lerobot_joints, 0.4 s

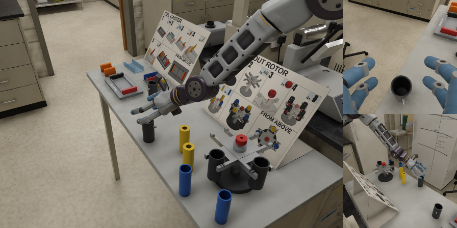R joints 8 58 86 29 -20 69, 1016 -155 139, 77 -28 -58, -34 -94 0, 78, tips 18 -47 147, 18 47 147, -18 47 146, -18 -47 147. Torso joints 549. Base. Camera 792 602 680, 14 -80 -58, -99 -17 0
{"j1.pos": 7.8, "j2.pos": 57.7, "j3.pos": 86.0, "j4.pos": 29.3, "j5.pos": -20.3, "j6.pos": 69.4, "grip.pos": 62, "thumb_x.pos": 18.4, "thumb_y.pos": -47.0, "thumb_z.pos": 146.8, "index_x.pos": 18.4, "index_y.pos": 47.1, "index_z.pos": 146.5, "middle_x.pos": -18.4, "middle_y.pos": 47.1, "middle_z.pos": 146.3, "ring_x.pos": -18.4, "ring_y.pos": -46.7, "ring_z.pos": 146.7, "t1.pos": 549.3, "forward.pos": 0.0, "left.pos": 0.0, "turn_left.pos": 0.0}

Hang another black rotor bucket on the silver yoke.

{"j1.pos": 7.7, "j2.pos": 60.2, "j3.pos": 85.5, "j4.pos": 27.3, "j5.pos": -22.5, "j6.pos": 71.3, "grip.pos": 49, "thumb_x.pos": 18.4, "thumb_y.pos": -37.4, "thumb_z.pos": 146.8, "index_x.pos": 18.4, "index_y.pos": 37.7, "index_z.pos": 146.5, "middle_x.pos": -18.4, "middle_y.pos": 36.7, "middle_z.pos": 146.3, "ring_x.pos": -18.4, "ring_y.pos": -37.5, "ring_z.pos": 146.7, "t1.pos": 549.2, "forward.pos": 0.1, "left.pos": -0.1, "turn_left.pos": 0.0}
